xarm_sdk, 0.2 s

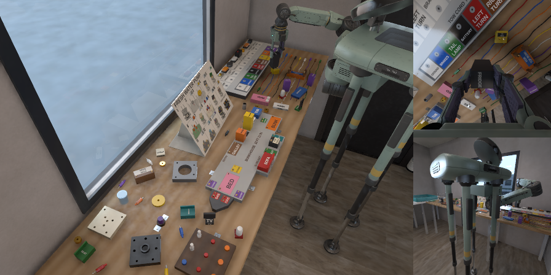R 638 -63 986, 1 -1 -100, -42 -91 0, 41. Base. Camera -239 1324 1814, 53 -50 -69, -69 -72 0
arm.set_servo_cartesian([637.7, -63.3, 986.2, 179.9, -0.8, -24.6])
arm.set_gripper_position(292)
base.move(0.0, 0.0, 0.0)

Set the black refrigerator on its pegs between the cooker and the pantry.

arm.set_servo_cartesian([612.9, -3.8, 990.2, 180.1, -0.3, -6.6])
arm.set_gripper_position(236)
base.move(-0.1, 0.1, 0.0)
